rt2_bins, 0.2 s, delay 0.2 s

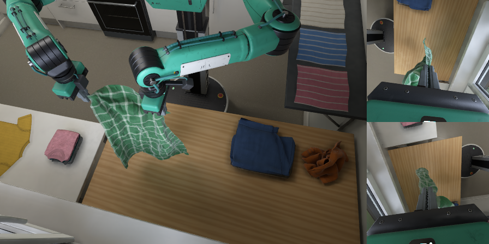R 673 -160 1351, 0 0 -100, -100 -1 0, 2. L 673 109 1352, 1 1 -100, 100 0 1, 3. Base. Camera 981 314 1984, -40 -19 -90, -24 97 -9

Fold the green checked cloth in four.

0 128 128 131 128 128 128 255 128 128 131 128 128 128 241 128 128 128
